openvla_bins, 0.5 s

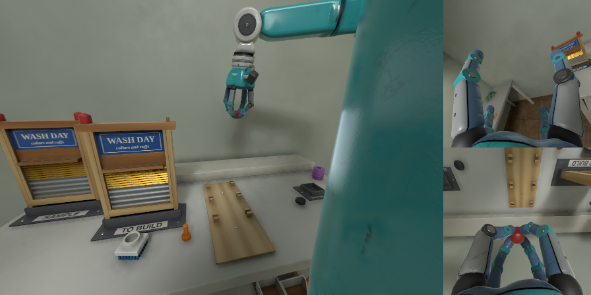R 46 -107 465, -8 89 44, -83 -31 47, 14, tips 0 -14 121, 14 0 121, 0 14 121, -14 0 121. L -455 -152 -245, -55 -16 82, 83 -23 51, 126, tips 0 73 123, 73 0 123, 0 -73 123, -73 0 123. Base. Head -54 16. Camera 320, 0 -96 -28

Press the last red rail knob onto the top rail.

51 112 80 94 132 115 0 128 128 128 128 128 128 128 128 128 128 128 128 128 128 128 128 128 128 255 128 128 128 128 128 128 128 128 128 128 128 128 128 128 128 128 128
